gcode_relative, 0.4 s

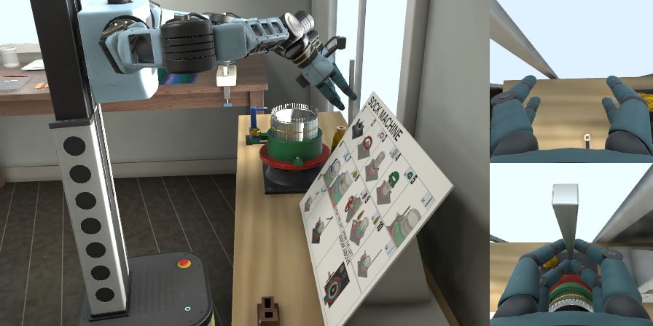R 572 -293 961, 66 -10 -74, -15 -99 0, 4, tips 19 -12 130, 19 9 130, -19 4 131, -19 -7 131. L 652 -29 907, 54 -11 -83, -19 -98 1, 100, tips 19 58 131, 19 -58 131, -19 -58 131, -19 58 131. Base. Camera 170 -1356 1321, 13 90 -42, 99 -16 -4

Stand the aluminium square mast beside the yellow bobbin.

T1 G91 G1 X0.3 Y-0.4 Z-4.3 A0.0 B0.0 C0.0 S0.0
T2 G91 G1 X0.0 Y0.0 Z0.0 A0.0 B0.0 C0.0 S99.9
